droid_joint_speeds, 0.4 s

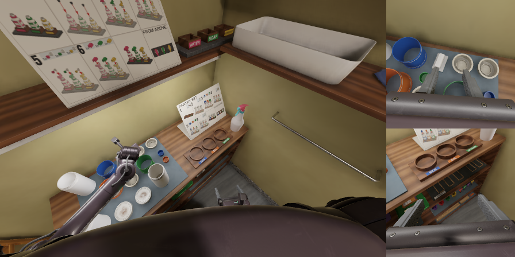R joints -23 52 -72 113 65 -21 31, 253 -200 939, 78 0 -62, 0 -100 0, 104. L joints 0 34 -32 101 32 -70 48, 501 317 982, 48 41 -78, 64 -77 0, 46. Torso joints 945. Base. Head -7 53. Camera 126 -8 1649, 60 -7 -80, -12 -99 0

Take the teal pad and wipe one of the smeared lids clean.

[-0.01, 0.02, 0.01, 0.08, 0.02, -0.03, -0.06, 0.06, -0.17, -0.32, 0.65, -0.17, -0.65, 0.19, -0.15, 0.59, 0.000, 0.000, 0.000, 0.000, 0.00, 0.00]
